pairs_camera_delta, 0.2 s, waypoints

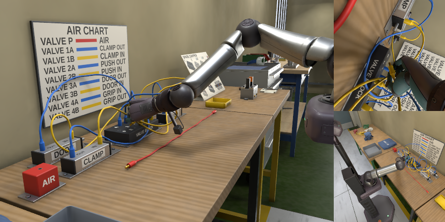R -120 28 1098, -34 18 92, -90 21 -37, 0, tips 17 41 105, 20 50 108, 6 46 63, -11 43 55, -22 42 51. Base. Camera 366, -2 -97 -24

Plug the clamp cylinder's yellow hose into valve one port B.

position x=+0 y=+0 z=+0 thumb thumb_x=+3 thumb_y=+16 thumb_z=-10 index index_x=+3 index_y=-15 index_z=-11 middle middle_x=+0 middle_y=+0 middle_z=+0 ring ring_x=+1 ring_y=+0 ring_z=+0 little little_x=+0 little_y=+0 little_z=+0 | base forward=+0 left=+0 turn_left=+0.0
